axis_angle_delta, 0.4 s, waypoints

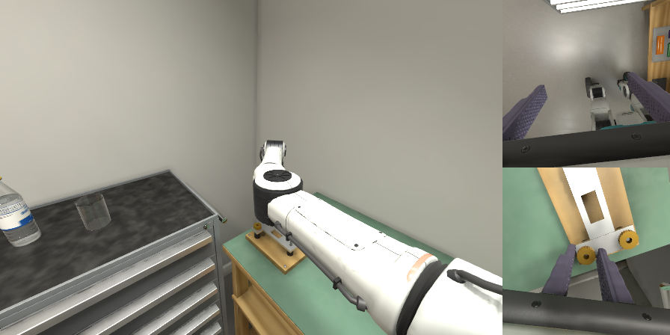R 567 -510 74, 0 0 -100, 50 86 0, 34. L 409 163 319, 0 0 -100, 0 -100 0, 128. Base. Head -40 25. Camera 141 -59 561, 70 -58 -42, -64 -77 0

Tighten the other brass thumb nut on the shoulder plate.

right position: 0.0 0.0 0.0; rotation: 0.00 0.00 1.00 48.5
base: 0.0 0.0 0.0
